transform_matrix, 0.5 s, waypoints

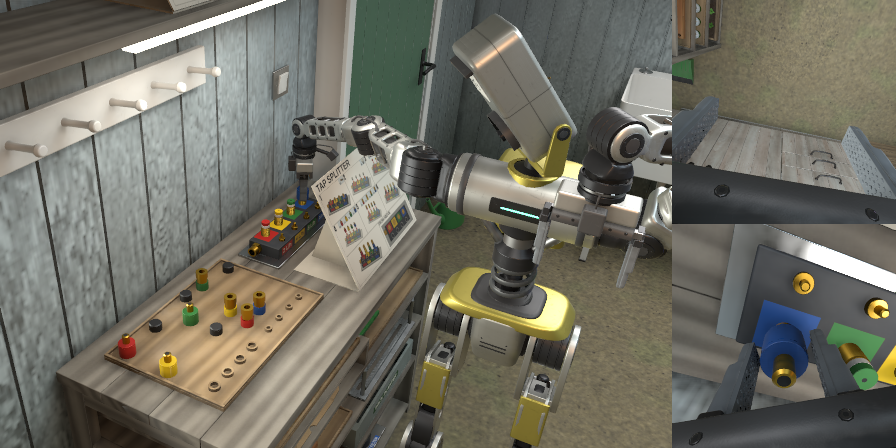R -286 -676 901, 0 0 -100, 86 52 0, 45. L 381 135 1311, 0 0 -100, 0 100 0, 110. Base. Camera 1304 152 1857, -79 -35 -51, -44 90 6
right matrix: -0.517 0.856 -0.002 -0.286 0.856 0.517 0.000 -0.676 0.001 -0.002 -1.000 0.901; gripper: 0.045
left matrix: -1.000 -0.001 0.001 0.381 -0.001 1.000 -0.001 0.135 -0.001 -0.001 -1.000 1.311; gripper: 0.110
base: 0.000 0.000 0.000

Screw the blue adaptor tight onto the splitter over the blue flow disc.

right matrix: -0.994 0.107 0.001 -0.285 0.107 0.994 -0.001 -0.676 -0.001 -0.001 -1.000 0.901
